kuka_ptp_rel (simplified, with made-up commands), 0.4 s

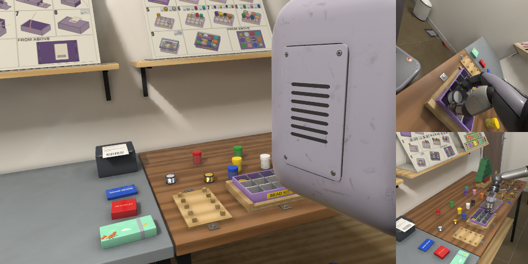R joints 124 99 41 121 -70 -59 -63, 343 -248 68, 0 0 -100, 26 97 0, 24, tips 12 20 104, 20 56 105, 5 57 105, -8 36 47. Torso joints 765. Base. Camera -136 309 367, 83 -50 -26, -53 -85 -7

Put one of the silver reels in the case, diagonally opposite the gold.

PTP_REL {A1 -1.13, A2 -1.93, A3 -2.91, A4 -1.29, A5 0.48, A6 3.94, A7 -2.02}
GRIP(9.2)
SET_thumb({thumb_x 0.4, thumb_y -2.2, thumb_z 0.7})
